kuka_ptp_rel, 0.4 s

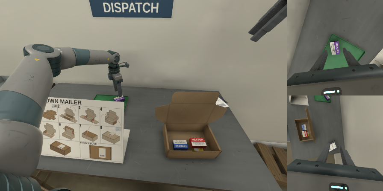R joints 111 22 -69 45 -85 103 -63, 784 -199 505, 24 31 -92, 97 0 25, 44. L joints 100 44 -120 67 -74 72 -20, 720 444 86, 0 0 -100, -62 -78 0, 66. Torso joints 684. Base. Head 20 39. Camera 137 31 620, 72 27 -63, 35 -94 0

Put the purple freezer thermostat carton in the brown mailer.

R: PTP_REL {A1 -0.01, A2 -0.05, A3 -0.02, A4 -0.12, A5 -0.01, A6 -0.01, A7 -0.07}
L: PTP_REL {A1 -4.55, A2 -0.81, A3 0.17, A4 -1.70, A5 -0.88, A6 -3.73, A7 -0.42}
